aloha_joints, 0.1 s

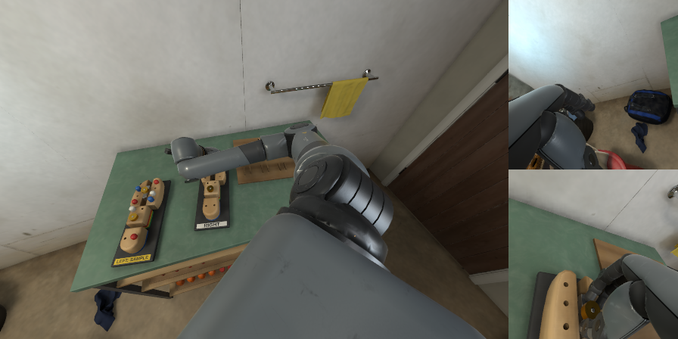R joints 33 60 -54 109 33 -105 127, 537 -328 73, 0 0 -100, 23 -97 0, 22, tips 15 27 124, 25 66 125, 6 66 125, -13 42 57. L joints -10 63 45 133 75 -98 20, 415 444 356, 0 0 -100, -100 0 0, 96, tips 17 13 122, 29 -106 123, 6 -107 125, -18 -107 121. Torso joints 658. Base. Head -52 50. Camera 98 -60 628, 39 -51 -77, -79 -61 0
[-0.168, 1.096, 0.782, 2.314, 1.309, -1.716, 0.346, 1.00, 0.017, 0.013, 0.122, 0.029, -0.106, 0.123, 0.006, -0.107, 0.125, -0.018, -0.107, 0.121, 0.583, 1.040, -0.935, 1.908, 0.569, -1.825, 2.210, 0.23, 0.015, 0.027, 0.124, 0.025, 0.066, 0.125, 0.006, 0.066, 0.125, -0.013, 0.042, 0.057, 0.658, 0.000, 0.000, 0.000, -0.911, 0.873]

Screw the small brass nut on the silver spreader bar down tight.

[-0.168, 1.096, 0.783, 2.316, 1.310, -1.717, 0.347, 1.00, 0.017, 0.013, 0.122, 0.029, -0.106, 0.123, 0.006, -0.107, 0.125, -0.018, -0.107, 0.121, 0.529, 1.180, -0.963, 2.016, 0.490, -1.574, 1.968, 0.31, 0.015, 0.023, 0.124, 0.025, 0.069, 0.125, 0.006, 0.070, 0.125, -0.013, 0.040, 0.062, 0.658, 0.000, 0.000, 0.000, -0.911, 0.873]
